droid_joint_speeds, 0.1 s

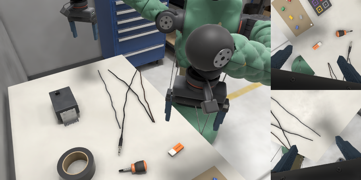R joints 11 119 3 116 121 -91 24, 535 -551 246, 0 0 -100, 0 -100 0, 93. L joints 96 9 -65 62 82 -116 53, 915 -52 242, 0 0 -100, 0 -100 0, 110. Torso joints 483. Camera 1286 -86 640, -73 -23 -65, -28 96 -2

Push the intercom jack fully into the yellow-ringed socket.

[-0.59, 0.15, 0.38, -0.06, 0.05, 0.26, 0.03, 0.21, 0.00, 0.00, 0.00, -0.01, 0.00, 0.00, 0.00, 0.00, 0.000]
